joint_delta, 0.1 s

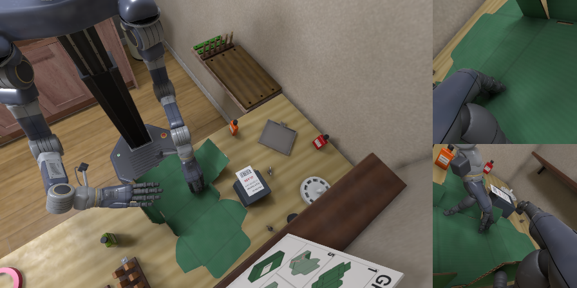R joints 30 28 -37 88 67 -77 -57, 502 -55 136, 14 35 -93, 31 87 38, 96, tips 16 20 107, 27 143 96, 4 153 102, -18 145 98, -38 123 85. L joints 15 9 -23 93 2 -62 2, 508 149 13, 4 0 -100, -99 13 -4, 96, tips 14 14 122, 20 -100 126, 3 -108 124, -12 -104 122, -28 -102 104. Torso joints 658. Base. Camera 755 65 953, -34 27 -90, 49 87 7

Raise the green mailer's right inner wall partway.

R468512494495503508523500t500501500i500500501m500500501 L502493500467506517492492t501485504i500502501m501508503r500500500l500498500 T499 B500500500
